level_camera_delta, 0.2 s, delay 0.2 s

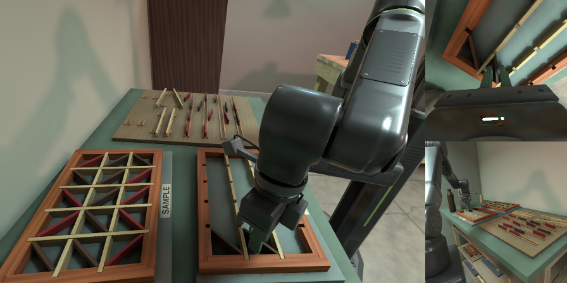R 108 335 236, 0 100 0, 65 0 76, 15. Camera 368, 4 53 85, 100 -8 0

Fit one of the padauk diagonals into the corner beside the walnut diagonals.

R500490500500500500501
